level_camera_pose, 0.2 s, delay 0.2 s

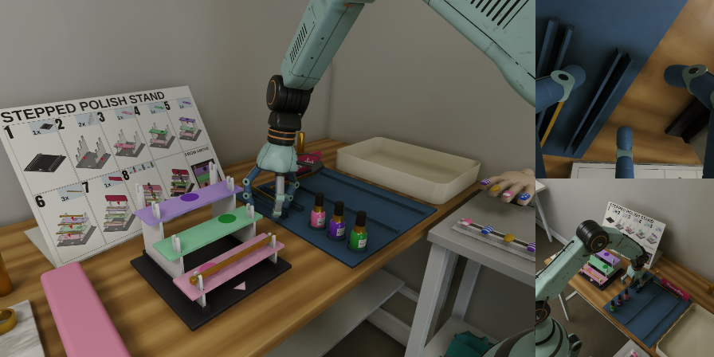R 10 365 676, -13 99 -11, -76 -17 -63, 79, tips 0 -48 146, 41 24 147, -41 24 147. Base. Camera 393, 0 40 92, 100 -1 0
R503591419487599489424483437079t500500500i500500500m500500500 B500500500

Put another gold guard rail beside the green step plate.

R499591423487599489424483437080i501500500
